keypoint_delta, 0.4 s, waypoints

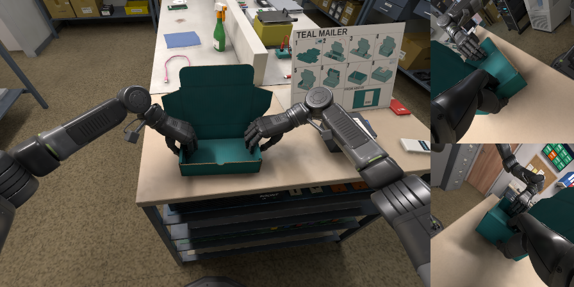R 128 510 415, -34 94 -7, -92 -35 -17, 7, tips 17 39 121, 21 61 125, 4 61 124, -13 62 120, -26 62 108. L -101 518 404, 0 100 0, -100 0 5, 4, tips 15 -38 123, 19 -57 125, 4 -57 124, -12 -57 120, -27 -57 109. Base. Head 0 48. Camera 542, 0 76 66, 100 0 0

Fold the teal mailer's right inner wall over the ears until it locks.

R465506493558506511568521513t497502500i500496499m500501500r500500501l499502501 L500503499505501500496501500t502476489i500517493m500506497r500500500l500500500 B500500500
